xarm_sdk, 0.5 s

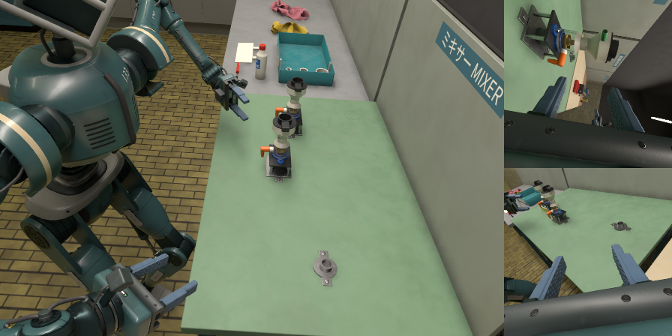R 426 -266 215, 33 88 -34, 94 -35 -1, 66. L 298 373 150, 82 -57 -12, 5 -13 99, 60. Base. Camera 648 -553 775, -24 71 -66, 93 36 5
right.set_servo_cartesian([425.7, -266.1, 214.9, -178.8, -70.2, 68.5])
right.set_gripper_position(514)
left.set_servo_cartesian([298.3, 373.2, 149.8, 96.8, -4.7, 54.7])
left.set_gripper_position(467)
base.move(0.0, 0.0, 0.0)

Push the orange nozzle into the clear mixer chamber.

right.set_servo_cartesian([425.6, -266.1, 214.8, -178.8, -70.2, 68.5])
left.set_servo_cartesian([292.3, 374.5, 157.6, 96.5, -4.6, 54.6])
base.move(0.1, 0.0, 0.0)
